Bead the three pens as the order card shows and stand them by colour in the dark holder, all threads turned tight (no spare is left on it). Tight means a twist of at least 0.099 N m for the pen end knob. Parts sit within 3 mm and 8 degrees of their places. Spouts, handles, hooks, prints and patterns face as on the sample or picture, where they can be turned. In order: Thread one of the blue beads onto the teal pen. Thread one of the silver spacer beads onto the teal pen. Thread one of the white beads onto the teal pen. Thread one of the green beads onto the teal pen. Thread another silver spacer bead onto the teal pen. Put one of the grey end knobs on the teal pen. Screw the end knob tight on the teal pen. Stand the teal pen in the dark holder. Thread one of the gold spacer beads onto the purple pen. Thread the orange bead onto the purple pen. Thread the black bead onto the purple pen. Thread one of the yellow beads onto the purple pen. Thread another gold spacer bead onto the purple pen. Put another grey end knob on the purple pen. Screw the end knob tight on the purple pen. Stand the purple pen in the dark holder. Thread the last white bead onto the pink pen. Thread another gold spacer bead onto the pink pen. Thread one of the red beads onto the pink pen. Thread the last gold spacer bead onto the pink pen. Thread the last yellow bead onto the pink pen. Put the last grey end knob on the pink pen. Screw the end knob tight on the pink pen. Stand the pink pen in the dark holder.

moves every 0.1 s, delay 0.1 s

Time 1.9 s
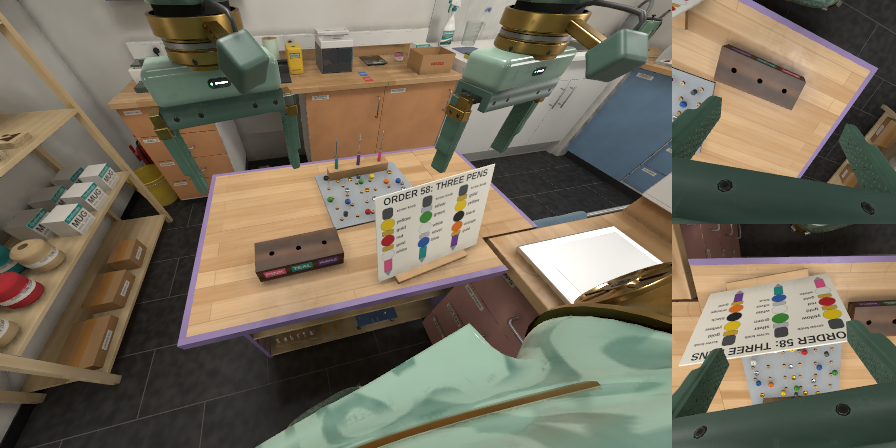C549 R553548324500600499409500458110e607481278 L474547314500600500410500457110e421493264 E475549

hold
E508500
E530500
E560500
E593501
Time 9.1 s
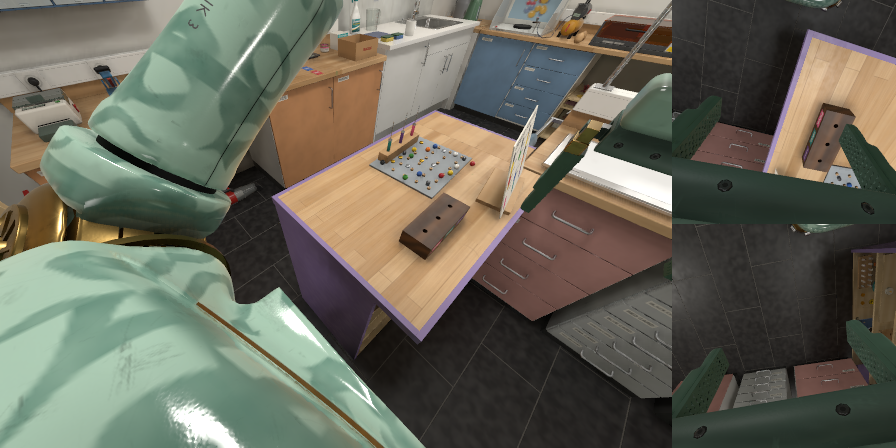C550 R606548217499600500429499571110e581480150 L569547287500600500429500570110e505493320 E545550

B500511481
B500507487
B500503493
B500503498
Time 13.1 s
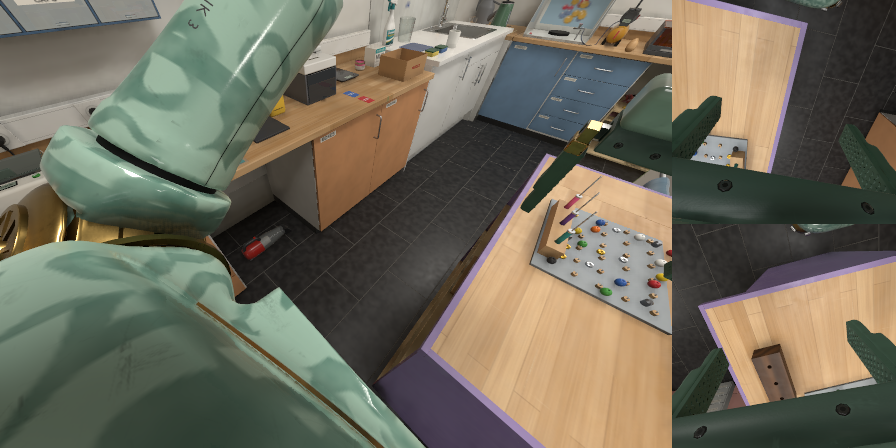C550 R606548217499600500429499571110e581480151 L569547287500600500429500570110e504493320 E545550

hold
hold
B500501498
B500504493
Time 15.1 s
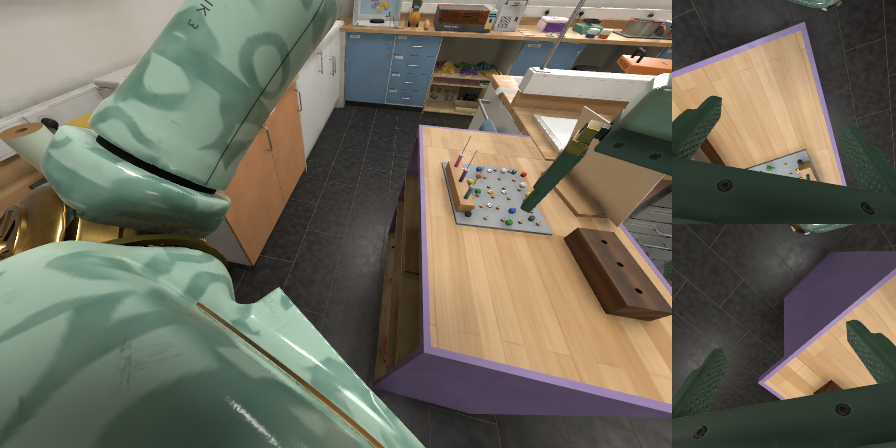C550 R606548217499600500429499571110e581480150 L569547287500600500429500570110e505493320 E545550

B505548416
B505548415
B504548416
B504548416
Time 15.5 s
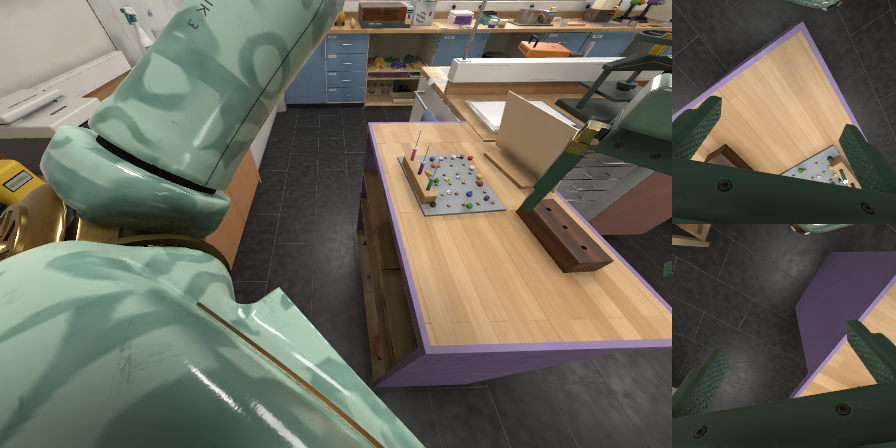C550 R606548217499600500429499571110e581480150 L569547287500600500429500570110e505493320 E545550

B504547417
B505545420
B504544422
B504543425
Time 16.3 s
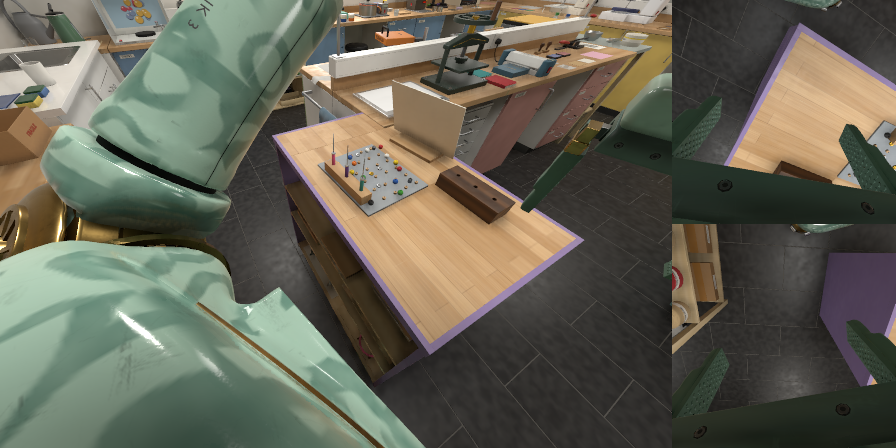C550 R606548217499600500429499571110e581480150 L569547287500600500429500570110e505493320 E545550

B502530446
B502526453
B501524458
B501520464
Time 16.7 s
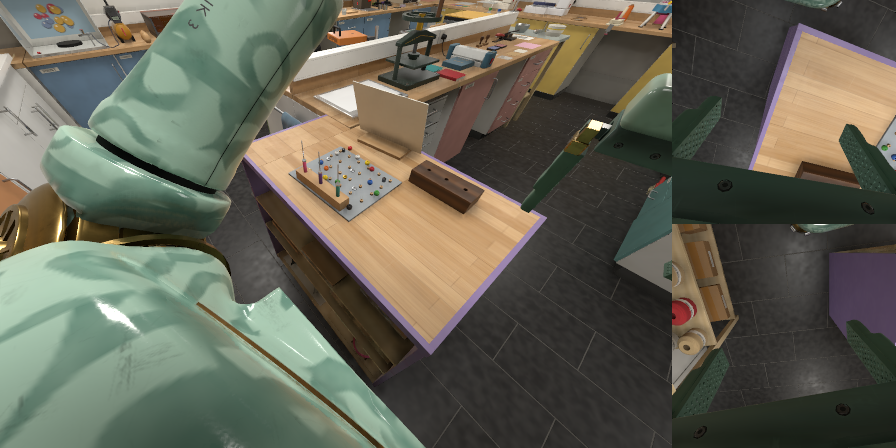C550 R606548217499600500429499571110e581480150 L569547287500600500429500570110e505493320 E545550

B501517470
B501513478
B500509485
B500505491
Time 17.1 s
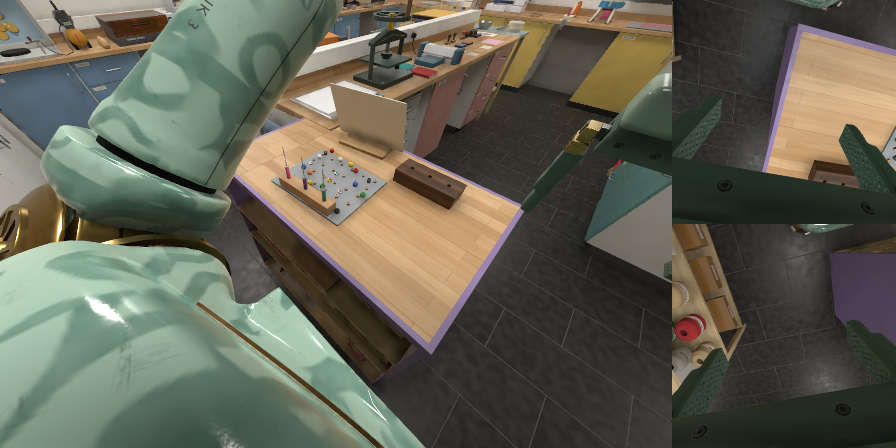C550 R606548217499600500429500571110e581480150 L569547287500600500429500570110e505493320 E545550

hold
hold
hold
hold
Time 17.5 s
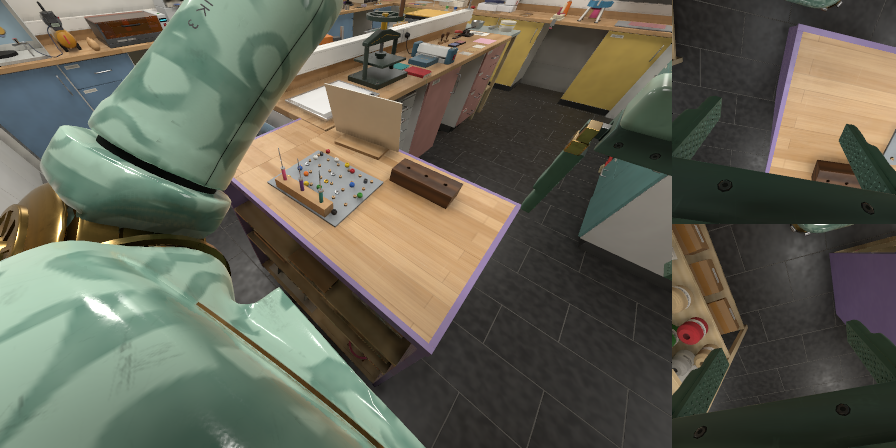C550 R606548217499600500429499571110e581480150 L569547287500600500429500570110e504493320 E545550

hold
B500501500
B501506501
B503513502
B505522504
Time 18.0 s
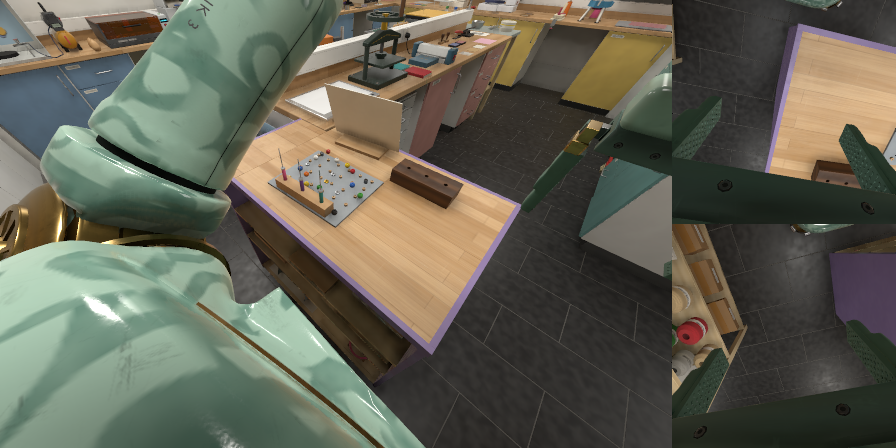C550 R606548217499600500429499571110e581480151 L569547287500600500429500570110e504493321 E545550

B507530506
B509537507
B510544508
B511549509
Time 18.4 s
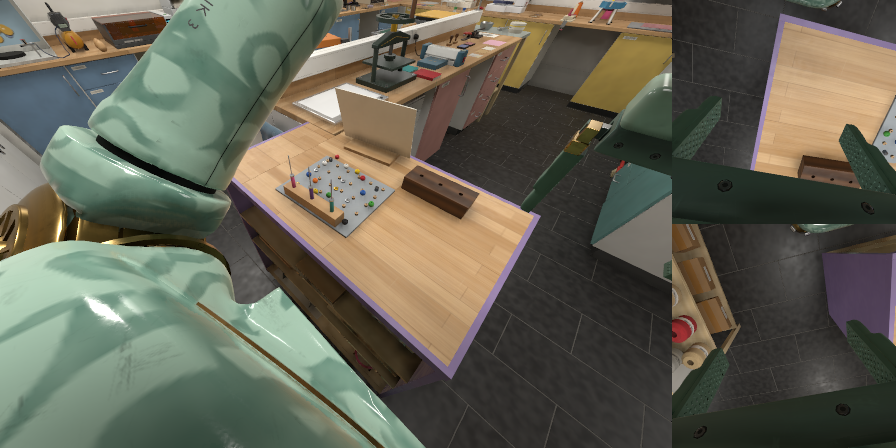C550 R606548217499600500429499571110e581480151 L569547287500600500429500570110e504493320 E545550

B513555510
B514559510
B514564511
B515567512
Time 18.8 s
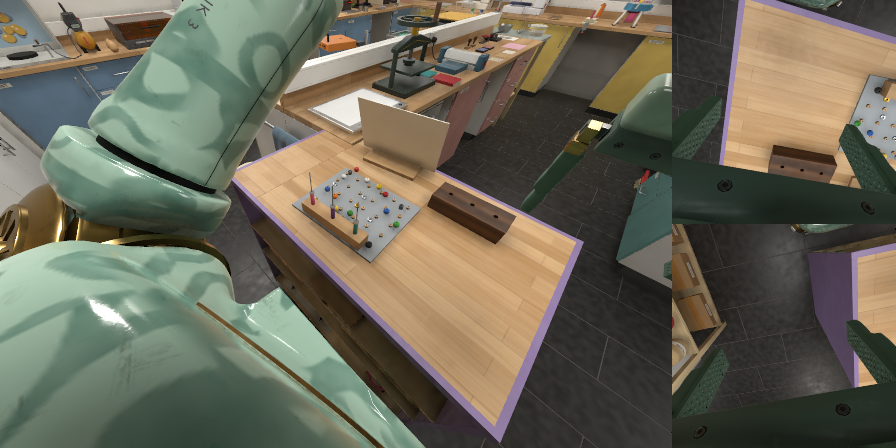C550 R606548217499600500429499571110e581480151 L569547287500600500429500570110e504493320 E545550

B515568513
B515570513
B515569513
B515567512
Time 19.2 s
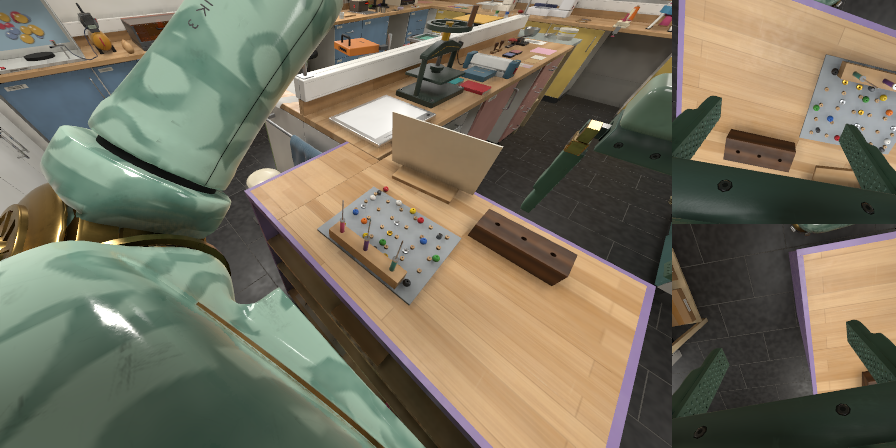C550 R606548217499600500429499571110e581480150 L569547287500600500429500570110e504493320 E545550

B515566512
B515564512
B514560511
B512555510
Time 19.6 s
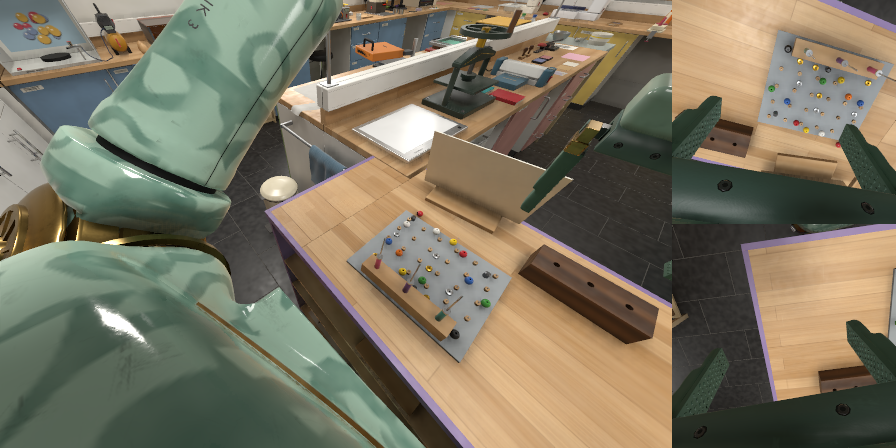C550 R606548217499600500429500571110e581480150 L569547287500600500429500570110e505493320 E545550

B511550509
B510544508
B509538507
B507530506
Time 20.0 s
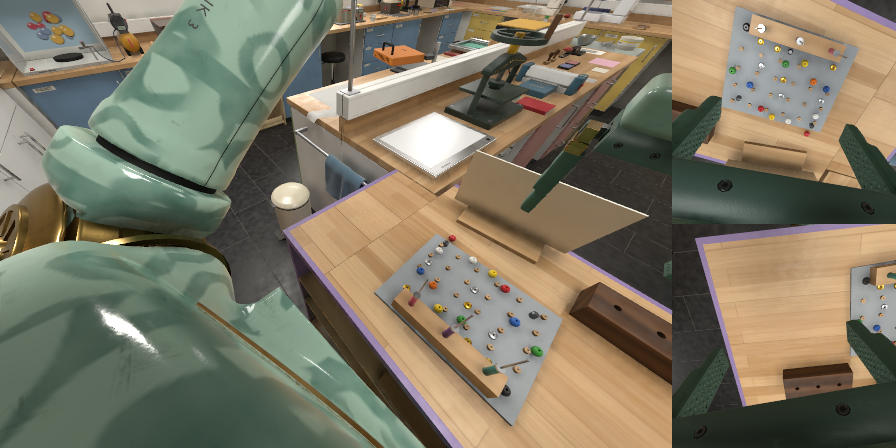C550 R606548217499600500429500571110e581480150 L569547287500600500429500570110e505493320 E545550

B505522504
B503515503
hold
hold
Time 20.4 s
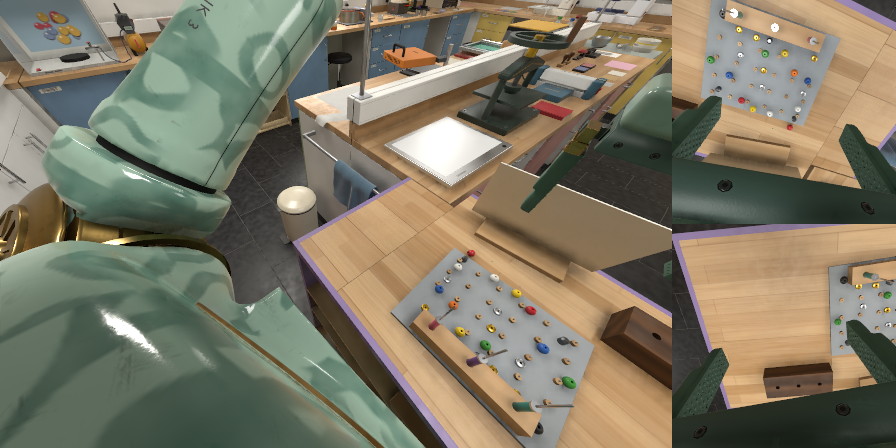C550 R606548217499600500429500571110e581480150 L569547287500600500429500570110e505493320 E545550

hold
hold
hold
hold
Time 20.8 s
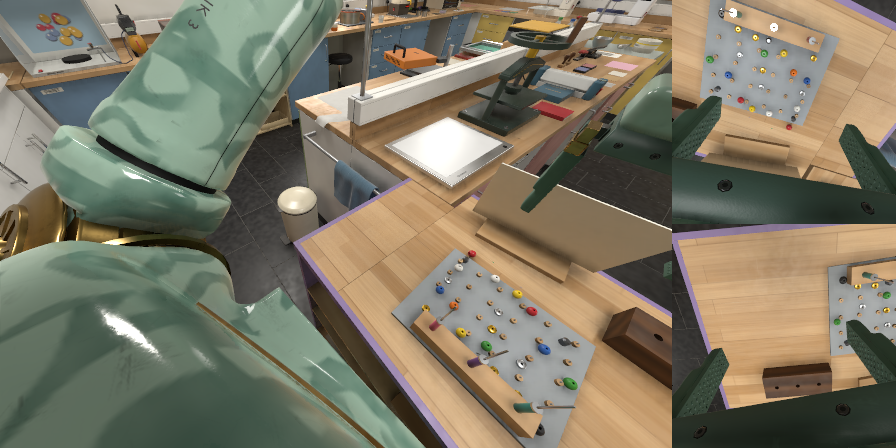C550 R606548217499600500429499571110e581480151 L569547287500600500429500570110e504493320 E545550

hold
hold
hold
R500499499501500500500
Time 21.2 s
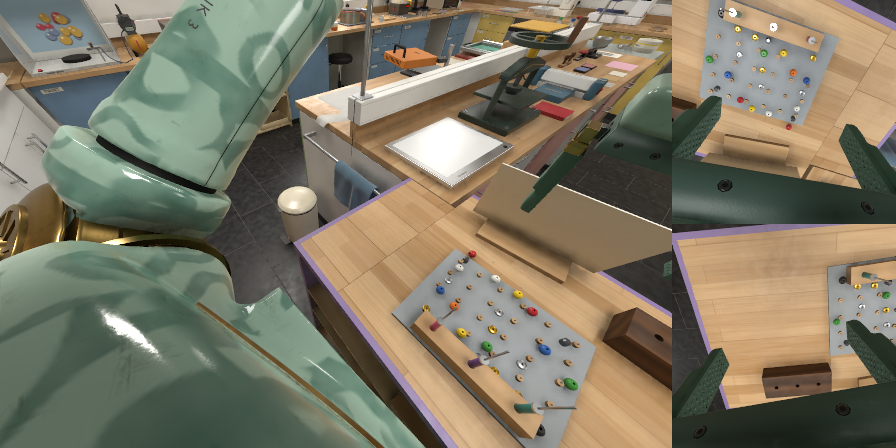C550 R606548217499600500429499571110e581480150 L569547287500600500429500570110e504493320 E545550

R502499496502500501500
R504499491504500501500
R506499489506500502500
R506500488508499503500e505527474
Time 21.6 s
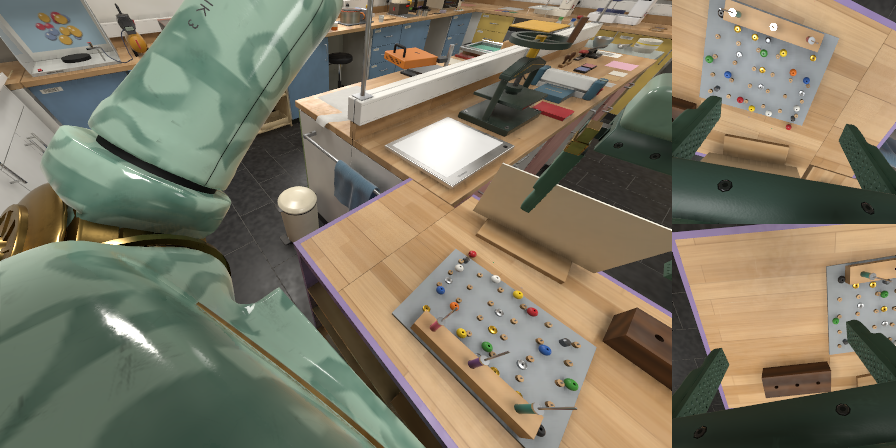C550 R607548215498600503429496571110e581483147 L569547287500600500429500570110e504493320 E545550

R506502488509498503500e508535471
R506505489510496503500e509540472
R505508493511494504500e511543476
R503511498512491504500e516550481
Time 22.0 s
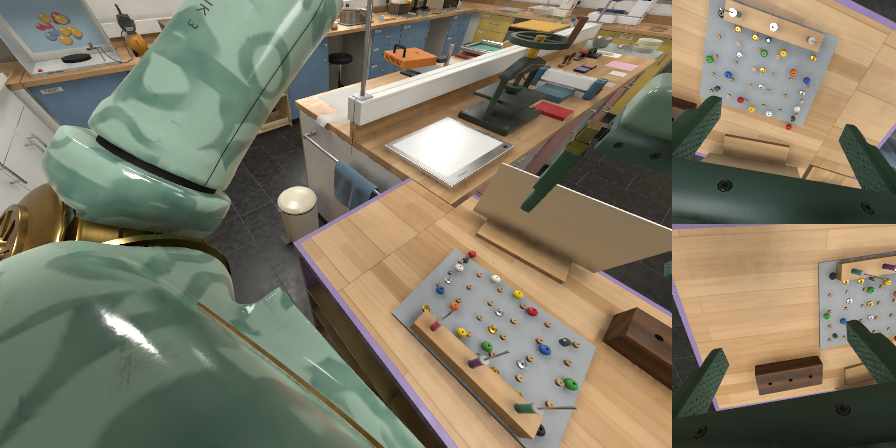C550 R609549210493598517427483567110e584497135 L569547287500600500429500570110e504493320 E545550

R501513505512487504500e521554489
R499514513511484503500e525552499
R497513521510482501500e529550510
R494510527508479499500e533545520
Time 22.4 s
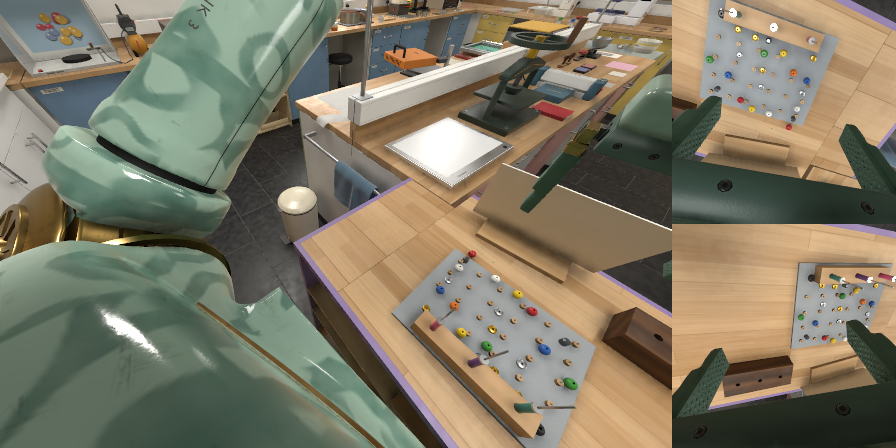C550 R610554213483593533418468547110e592520130 L569547287500600500429500570110e504493320 E545550

R492507532507477497500e533537529
R490503535506476494500e533528535
R488500536504475492500e532519542
R487496536503475490500e528508543
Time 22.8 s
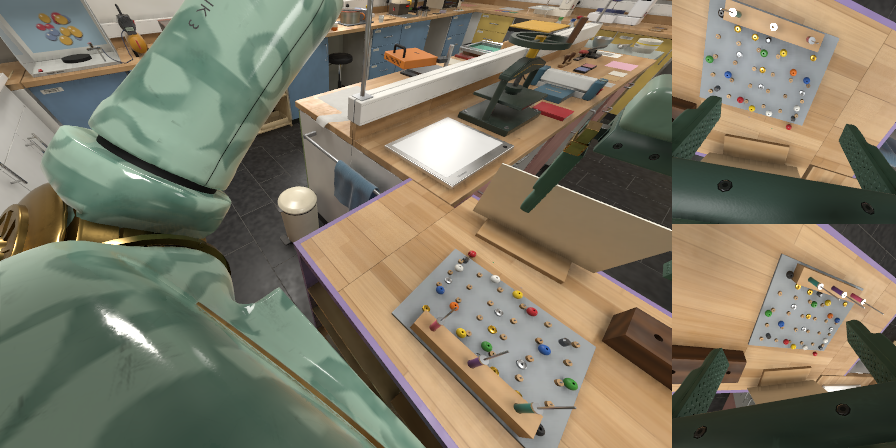C550 R607558226475590535406468513110e606537142 L569547287500600500429500570110e504493320 E545550

R487494534502477489500e523500542
R488492530501479488500e519494542
R488491526500482488500e515490539
R490491522499485489500e511488532
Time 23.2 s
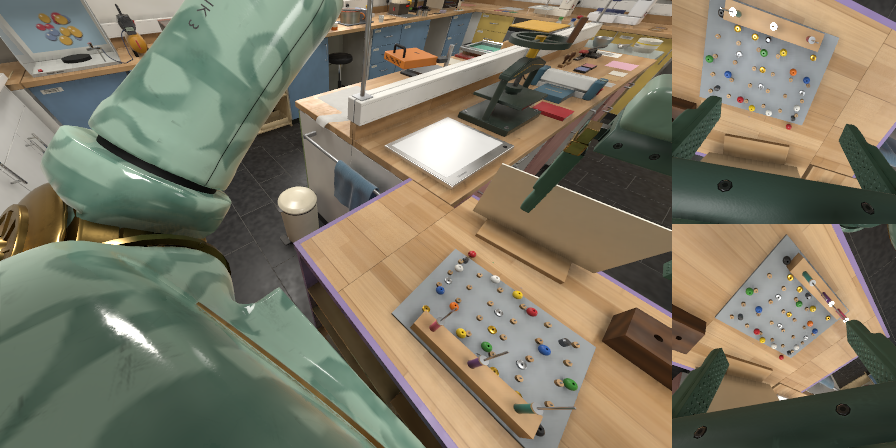C550 R602555241478593529404484478110e617538160 L569547287500600500429500570110e504493320 E545550

R492492517499488490500e506485526
R493494512499491492500e504488517
R495496507500494495500
R498498503500497497500
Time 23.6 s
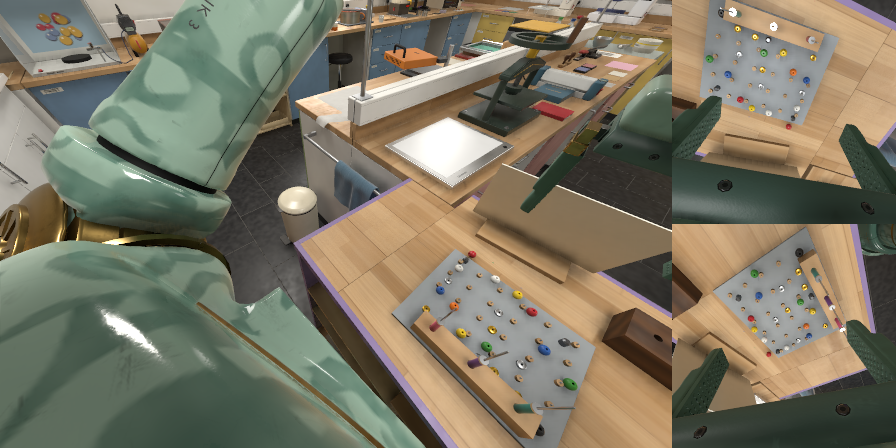C550 R598552248487596524408498460110e621532172 L569547287500600500429500570110e505493320 E545550

hold
hold
hold
hold
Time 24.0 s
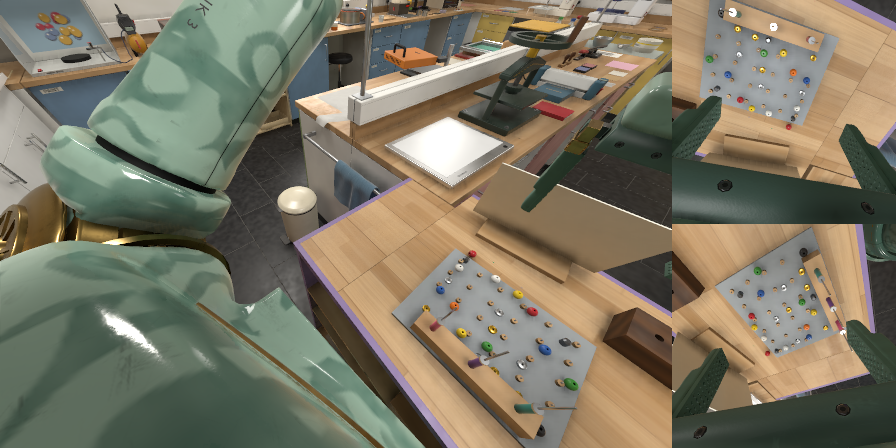C550 R598552249489597523409500458110e621531174 L569546287500600500429500570110e504493320 E545550

R500510500 L498494501500497500500
R500523500 L496489503501493499500
R500536499 L493491507503484498500
R500543499 L489497511504476497460
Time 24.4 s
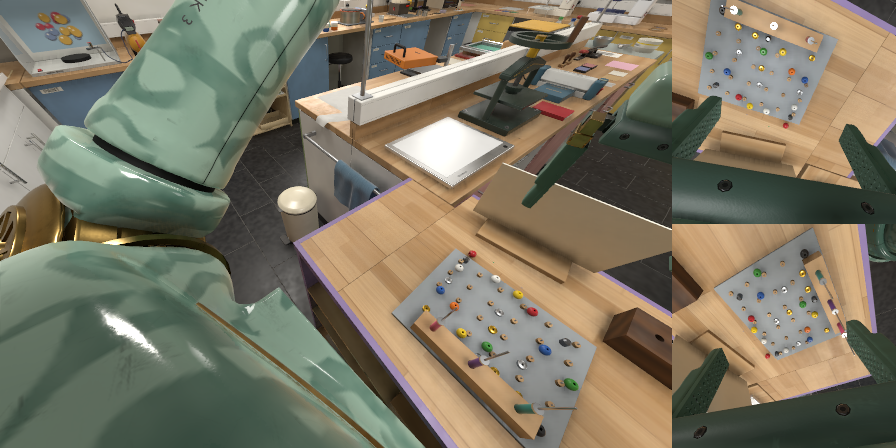C550 R598557249489597523409500458110e621534173 L568544288501600501426500567110e503492320 E545550

R499538499 L487499513505472497460
R499527500 L486500514505470498460
R500515499500501500500 L485501514506470499460
R500507499 L485503513506470499460
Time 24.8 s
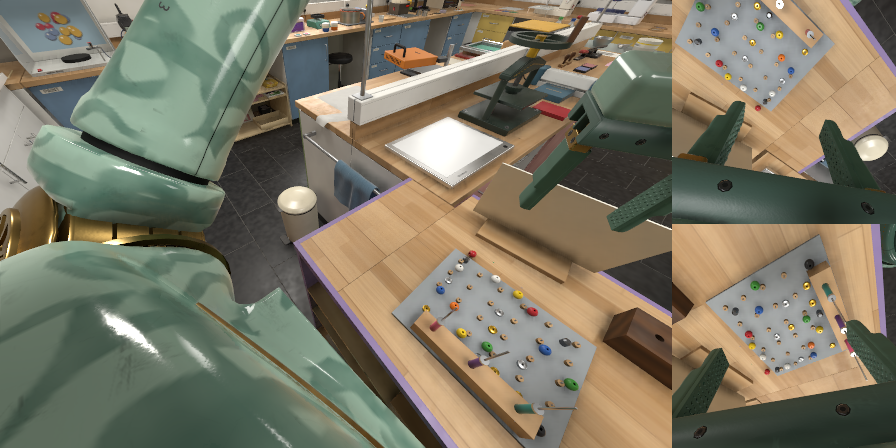C550 R598572249489597524409500458110e620542169 L563543293503600508405500532070e498489322 E545550

R500502500 L486505512506470500500
L487507511506469500500
L488509510506469501500
L488511510506469502500
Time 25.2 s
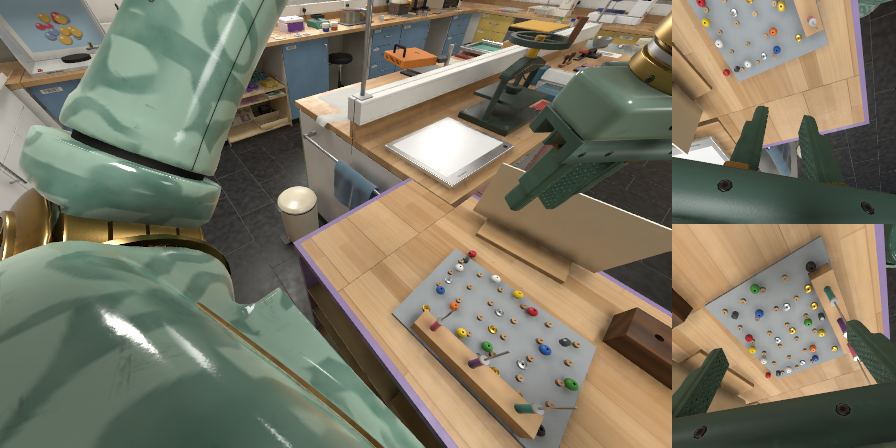C550 R598574249489597524409500458110e620543169 L558546298498598517401500487030e495487323 E545550

L488513509506470503500
L489515507505470503500
L489515507505470503500
L489514507505470504500
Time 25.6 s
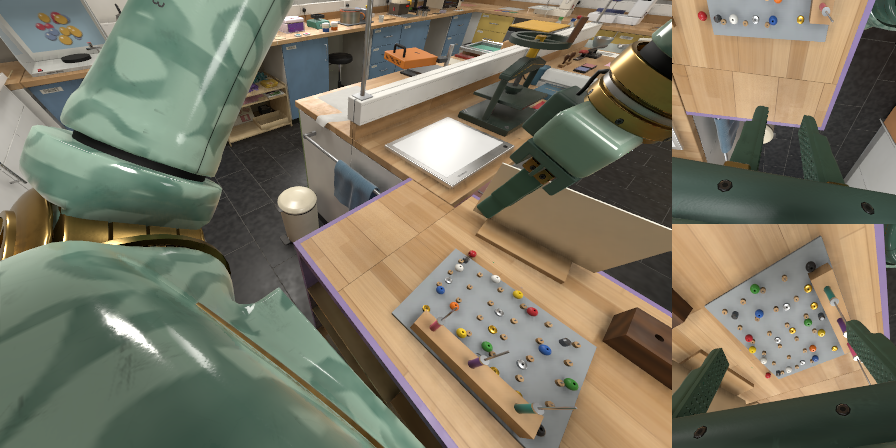C550 R598574249489597524409500458110e620543169 L553552302485596522417500444030e496488323 E545550

L488514506504470505500
L488514505503470505500
L489514505503470505500
L489514505503470505500
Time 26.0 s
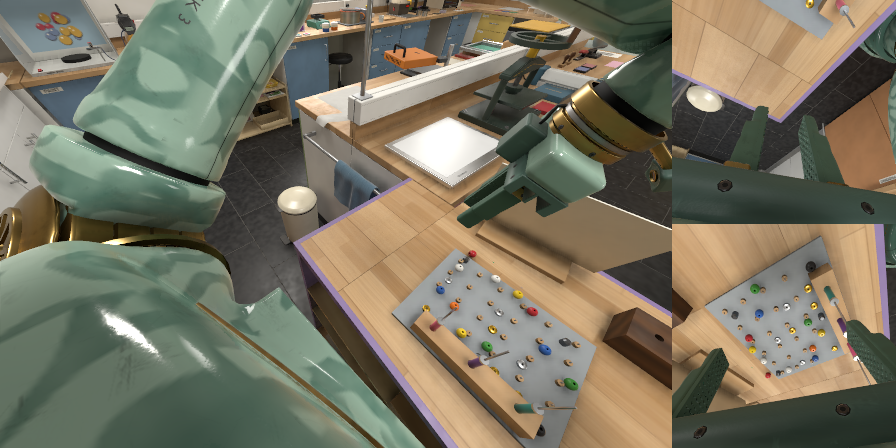C550 R598574249489597524409500458110e620543169 L548558305470594517450500413030e499492324 E545550

L489514505502469506500
L489514505501470506500
L490515504500470506500
L490515503500470506500
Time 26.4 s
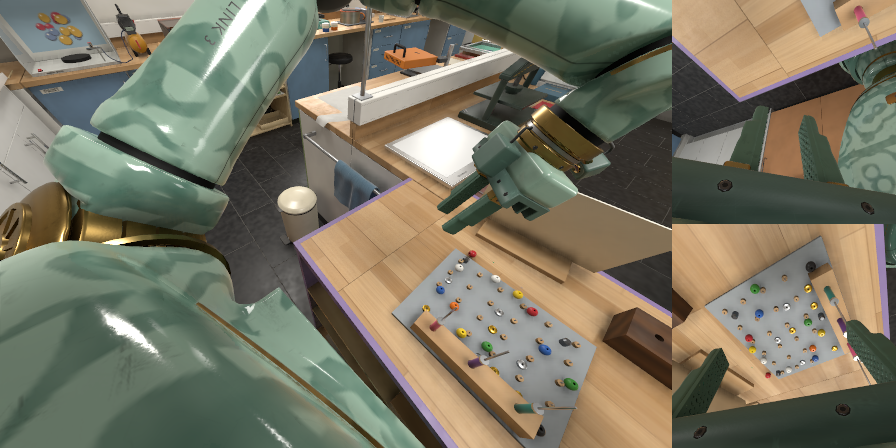C550 R598574249489597524409500458110e620543169 L543564308457590503494500400030e500498328 E545550

L491514503499470506500
L492514503498470505500
L492514503498469505500
L492514503497469505500
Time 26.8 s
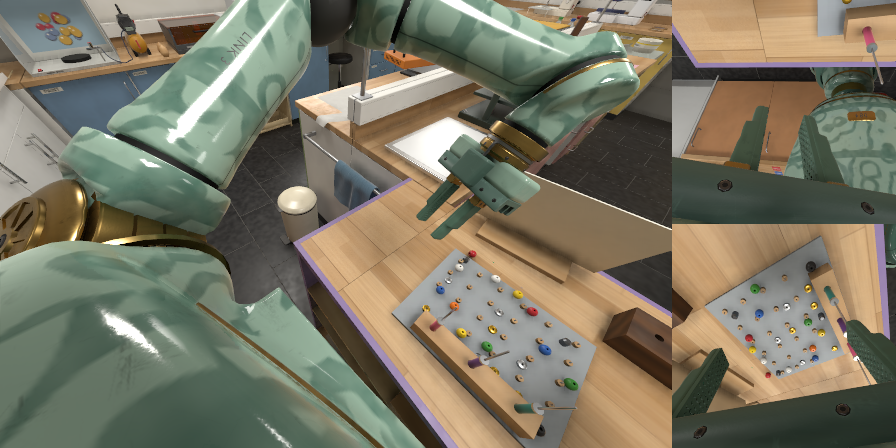C550 R598574249489597524409500458110e620543169 L539571309453586480539500408030e496506336 E545550

L492514503496470505500
L493514503496471504500
L494514503496470504500
L495513504495469503500
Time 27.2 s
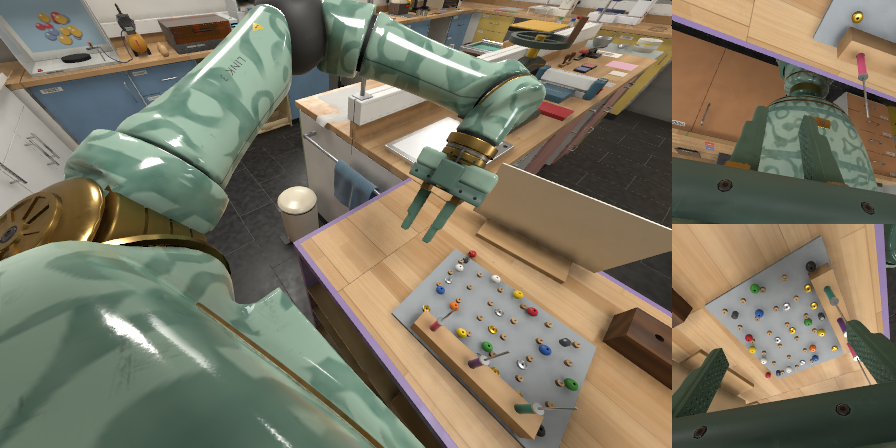C550 R598574249489597524409500458110e620543169 L536577310462581456576500435030e487516344 E545550

L495514504495469502500
L496514505495470502500
L496514505494469502500
L496514505494469501500e458517507
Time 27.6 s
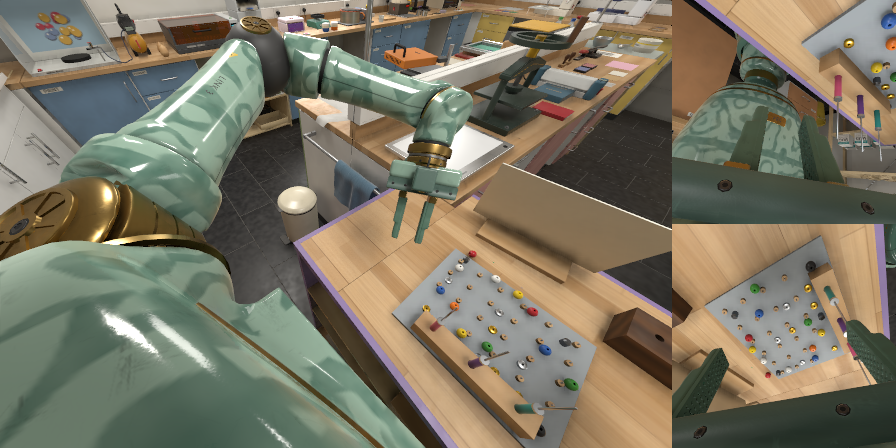C550 R598574249489597524409500458110e620543169 L534584312484576437597500475030e473525351 E545550

L497513506494470500500e458515504
L497513507494470499500e458516501
L497514508495469499500e456515497
L497514508495469498500e458514495
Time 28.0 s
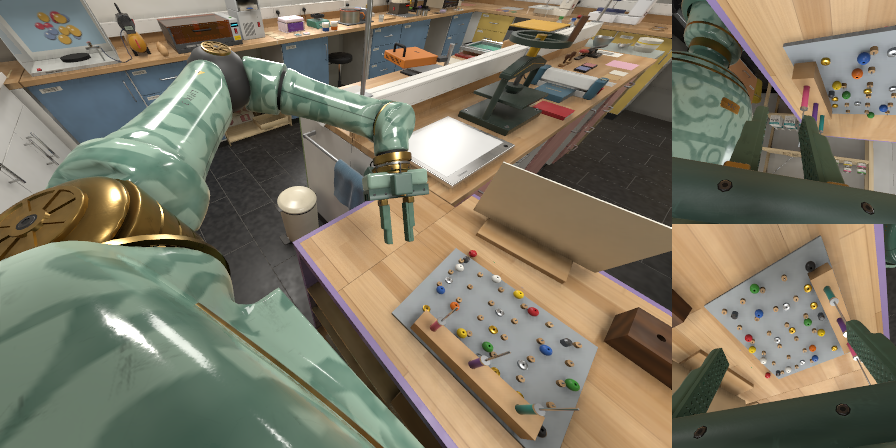C550 R598574249489597524409500458110e620542169 L533589315515569430598500521030e454532353 E545550

L497513509495470497500
L497514510495470497500
L498513511496470496500
L497513509496472496500
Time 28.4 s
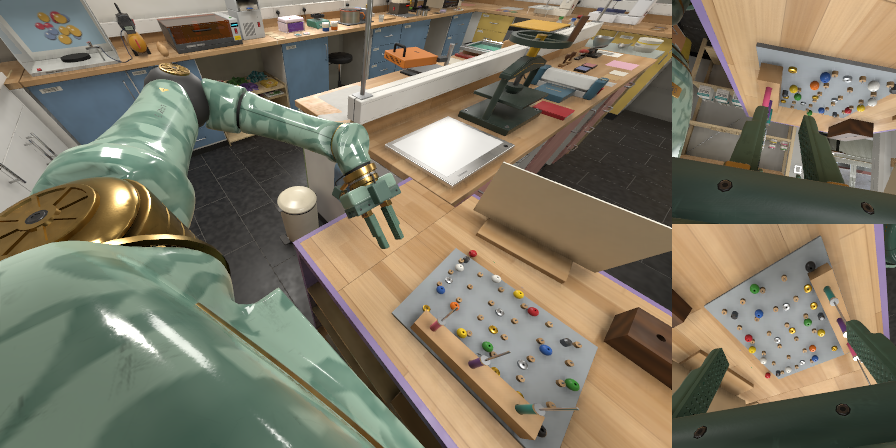C550 R598574249489597524409500458110e620542168 L532596319548563439578500562030e436538349 E545550

L497509508497478496500
L498506506499485497500
L499504503499492499500
L500502502500496500500
